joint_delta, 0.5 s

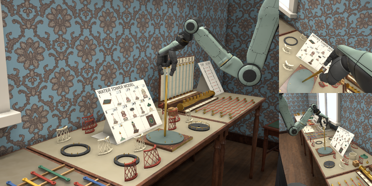R joints -34 6 130 -10 -99 12, 480 245 1126, 0 0 -100, 96 29 0, 19, tips 20 29 148, 20 83 150, 8 53 90, -13 48 79. Torso joints 828. Base. Camera -621 1232 1348, 78 -58 -22, -59 -80 1

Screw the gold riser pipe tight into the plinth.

R500467463501572513500t500500500i500500500m500500500r500500500
